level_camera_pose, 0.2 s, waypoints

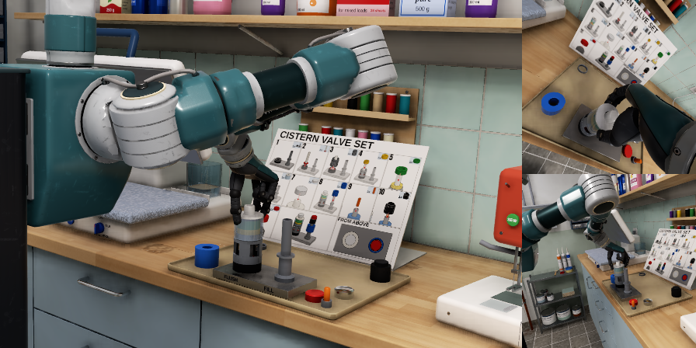R -10 332 1411, 0 100 2, 62 -2 79, 51, tips 15 12 124, 24 77 125, 7 79 125, -10 43 56, -22 42 51. Base. Camera 469, 1 17 99, 100 -4 0
R497583603500600502562498579051t500500500i500500500m500500500r500500500l500500500 B500500500

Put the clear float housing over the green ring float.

R497585603500600502562498579036t503538490i498481496m500481495r500499500l501500501
